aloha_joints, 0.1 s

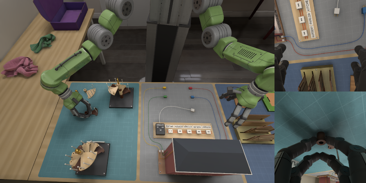R joints 31 24 21 40 65 -111 -157, 560 -347 28, 17 47 -87, -94 34 0, 12, tips 18 -12 146, 18 16 146, -18 4 146, -18 -7 146. L joints 30 -24 68 66 140 138 101, 438 347 139, 13 -16 -98, -99 -1 -13, 126, tips 18 74 147, 18 -74 147, -18 -74 147, -18 74 147. Torso joints 756. Base. Camera 794 17 734, -52 -15 -84, -23 97 -3
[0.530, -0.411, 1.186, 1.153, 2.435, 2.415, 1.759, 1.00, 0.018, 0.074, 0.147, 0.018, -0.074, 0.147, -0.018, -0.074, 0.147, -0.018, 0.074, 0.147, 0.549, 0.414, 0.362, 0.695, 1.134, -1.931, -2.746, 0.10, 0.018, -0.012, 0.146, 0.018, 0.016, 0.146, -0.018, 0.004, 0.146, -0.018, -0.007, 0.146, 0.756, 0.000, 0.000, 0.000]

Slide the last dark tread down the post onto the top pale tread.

[0.531, -0.412, 1.186, 1.153, 2.435, 2.415, 1.758, 1.00, 0.018, 0.074, 0.147, 0.018, -0.074, 0.147, -0.018, -0.074, 0.147, -0.018, 0.074, 0.147, 0.551, 0.367, 0.415, 0.731, 1.160, -1.958, -2.685, 0.00, 0.018, -0.003, 0.143, 0.018, 0.002, 0.141, -0.018, -0.009, 0.140, -0.018, 0.006, 0.140, 0.757, 0.000, 0.000, 0.000]
